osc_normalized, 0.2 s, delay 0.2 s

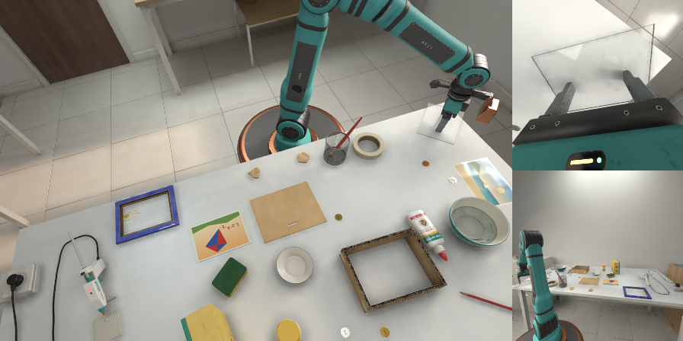R 256 545 14, 0 0 -100, -83 56 0, 89. Base. Camera 998 -122 890, -56 -5 -82, 5 99 -10

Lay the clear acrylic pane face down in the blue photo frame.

[-0.055, -0.021, 0.000, 0.001, -0.001, -0.213, -0.61, 0.000, 0.000, 0.000]
